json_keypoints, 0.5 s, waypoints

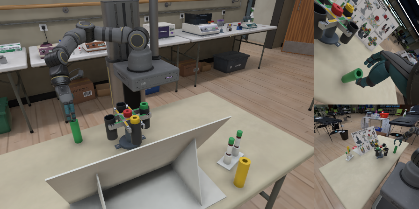R 305 -412 129, 0 0 -100, 99 -13 0, 46, tips 12 10 105, 18 68 106, 3 69 105. Base. Camera 1035 -455 542, -75 43 -49, 50 86 -1
{"arm": {"points": [304.9, -411.9, 249.1, 272.6, -407.5, 129.0, 338.2, -416.4, 129.2], "thumb": [12.4, 9.9, 104.6], "index": [18.0, 68.3, 105.7], "middle": [3.0, 68.9, 105.2]}, "base": [0.0, 0.0, 0.000]}

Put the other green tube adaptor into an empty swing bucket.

{"arm": {"points": [305.3, -411.5, 222.4, 278.0, -407.8, 102.3, 333.4, -415.3, 102.5], "thumb": [12.4, 14.9, 104.6], "index": [18.0, 63.3, 105.7], "middle": [3.0, 63.9, 105.2]}, "base": [0.1, 0.0, 0.000]}
